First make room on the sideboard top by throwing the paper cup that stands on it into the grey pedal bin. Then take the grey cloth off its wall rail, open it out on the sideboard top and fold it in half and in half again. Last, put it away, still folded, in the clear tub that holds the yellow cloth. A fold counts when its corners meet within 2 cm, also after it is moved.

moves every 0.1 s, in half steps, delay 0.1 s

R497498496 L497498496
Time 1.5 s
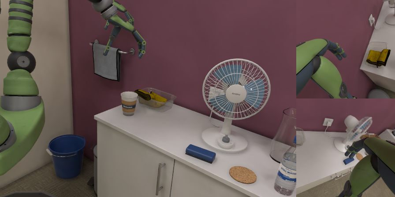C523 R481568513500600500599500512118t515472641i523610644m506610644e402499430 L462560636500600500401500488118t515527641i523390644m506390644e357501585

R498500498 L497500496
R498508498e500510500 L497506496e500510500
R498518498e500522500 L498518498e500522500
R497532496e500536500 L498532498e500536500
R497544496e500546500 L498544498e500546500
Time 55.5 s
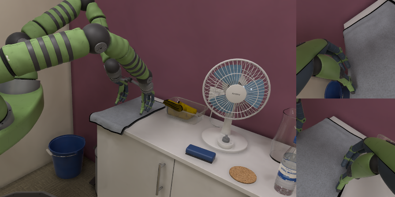C523 R506656571487599504550503587042t514512646i523570644m506570644e459549479 L471656597487599502455496411043t515488647i524430644m506431644e420525613

R498512498 L500512498
R500512498 L500512498
R500512498 L498512498
R500512498 L498512498
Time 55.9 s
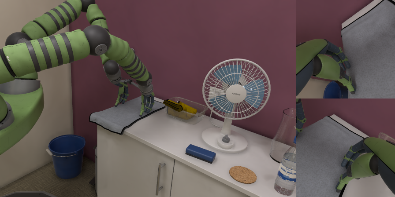C523 R506658571487599503550503587042t515512646i523570644m506569643e459550480 L471658597488599502454496411043t515488647i524430644m506431644e421527614

R497514496 L498514498i499500500
R498498498 L498498498
Rm500501501 Lt501499500
hold
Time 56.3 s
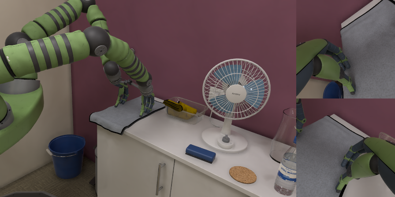C523 R507658572487599504550503587043t515512646i523570643m506569643e459551480 L471659597488599502454496411043t514489646i523431643m506431644e421527614

R497498496t501501500m500501501 Lt501498500
hold
Rm500502501
Lt501499500i501499501
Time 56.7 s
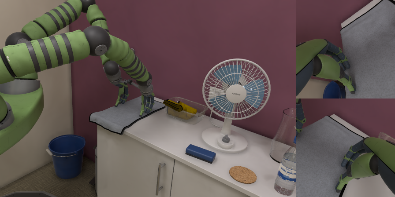C523 R506658571487599503550503587042t515512646i523570643m506569644e459550480 L471658597488599502454496411042t515487646i523431644m506431644e421527614

hold
hold
Rm500501501
hold
Lt500501500
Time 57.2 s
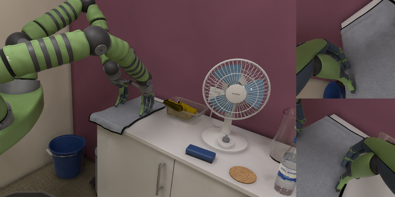C523 R506658571487599504550503587042t515512646i523570643m506569644e459550479 L471658597488599502454496411041t515487646i523431644m506431644e421527614

Rt499500500
Li500499500
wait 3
R500502498m500502500 L497502496
R500506498t500503500i500498500m500497500 L497506496t500497500i500503500m500503500
Rt500505500i500496500m500495500 Lt500495500i500505500m500505500
Rt500505500i500496500 Lt500495500i500505500m500505500
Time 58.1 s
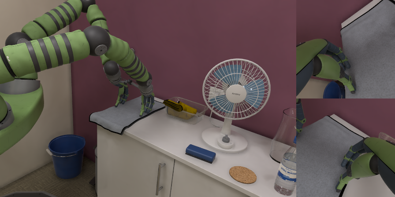C523 R507658572487599504550503587040t515513646i523568643m506568644e459550480 L471659597488599502454497411039t515487646i523432644m506433644e421527614

Rt500505500i500496500m500495500 L498504498t500495500i500505500m500505500
Rt500505500i500496500m500495500 Lt500495500i500505500m500505500
Rt500505500i500496500 Lt500495500i500505500m500505500
Rt500505500i500496500m500496500 Lt500495500i500504500m500505500
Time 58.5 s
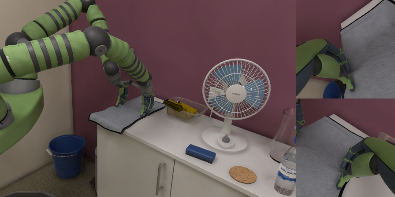C523 R507658572487599504550503587028t515519647i523563643m506561643e459551480 L471659597488599502454496411028t514482646i523439644m506439644e421527614

Rt500505500i500496500m500496500 Lt501495500i500504500m500505500
Rt500505500i500496501m500496501 Lt501495500i500504500m500505500
Rt500505500i500496501m500496501 Lt501495500i500504500m500505500
Rt500505500i500495500m500496500 Lt501495500i500504501m500505500
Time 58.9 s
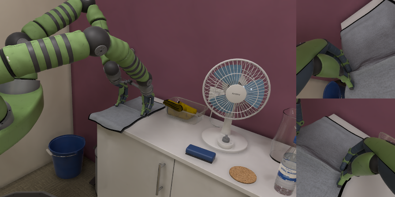C523 R507658571487599503550503587019t515523647i523558644m506556644e459551480 L471659597488599502454496411019t514479646i523444643m506446644e421527614

Rt499505500i500494500m500495500 Lt501495500i500504501m500505500
Rt499505500i500494500m500495500 Lt501499500i500505500m500506500
Rt500505500i500494500m500495501 Lt501500500i500506500m500506500
R497504496t500501500i500494499m500495500 Li500506499m500506499
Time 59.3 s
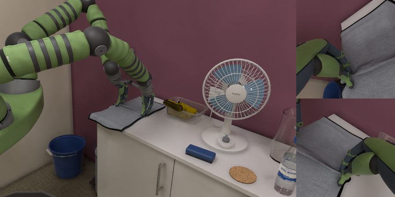C523 R507658572487599503550503587012t515525646i523551645m506551644e459551480 L471659597488599502454496411012t514477646i523450644m506452644e421527614

Ri500493499m500494500 Li500506500m500506499
Ri500494499m500494499 Li500506500m500506499
Rt499500500i500494499m500499499 Lt501500500i500506500
Rt500505500i499497498m500498498 Lt501494500i499503498m500503498
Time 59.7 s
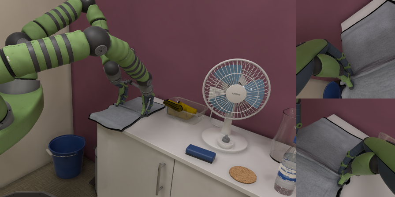C523 R507658572488599504550503587008t515523647i524545644m506547644e459551480 L471659597488599502454496411008t514479646i524456645m507456645e421527614

Rt500516500i497492496m499495498 Lt502483500i497507495m499505496
Rt501525498i496488493m499492496 Lt502473499i496512493m499508495
Rt501527498i496486493m499492496 Lt503472498i496513493
R497500496t501527498m500492496 L496498499
